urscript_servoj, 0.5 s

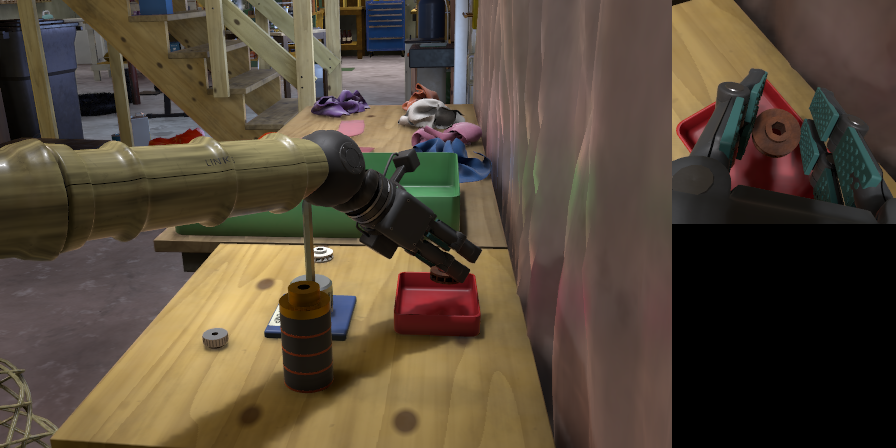R joints 107 51 70 101 -105 -35 -148, 918 -187 83, 68 38 -63, 50 -87 0, 40. Torso joints 405. Base. Camera 773 -1020 418, 0 95 -33, 100 -1 -4
servoj([1.8762, 0.8837, 1.2277, 1.7566, -1.8255, -0.6125, -2.5895])
rq_move(163)
set_torso([0.405])
set_base([0.000, 0.000, 0.0000])

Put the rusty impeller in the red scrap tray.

servoj([1.8534, 0.8812, 1.2042, 1.7617, -1.8791, -0.5794, -2.5494])
rq_move(185)
set_base([0.000, 0.000, 0.0002])
